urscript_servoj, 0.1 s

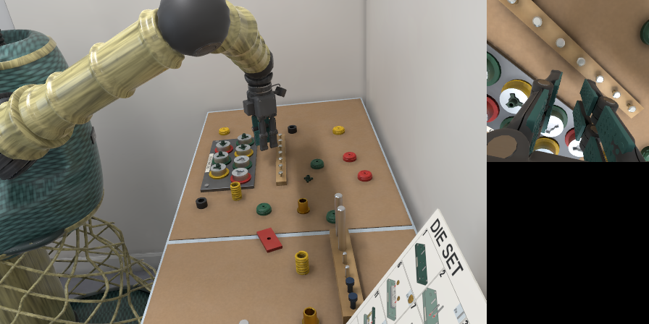R joints 120 26 54 112 -69 -62 61, 660 -26 74, -1 0 -100, 18 -98 -1, 27. Torso joints 530. Base. Camera 447 -1187 676, 10 87 -49, 97 -19 -13
servoj([2.1021, 0.4539, 0.9421, 1.9481, -1.2097, -1.0778, 1.0659])
rq_move(194)
set_torso([0.530])
set_base([0.000, 0.000, 0.0000])

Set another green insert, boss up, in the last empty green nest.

servoj([2.0829, 0.5050, 0.9425, 1.9188, -1.2342, -1.1087, 0.8632])
rq_move(186)
set_torso([0.532])
set_base([0.000, 0.000, 0.0005])
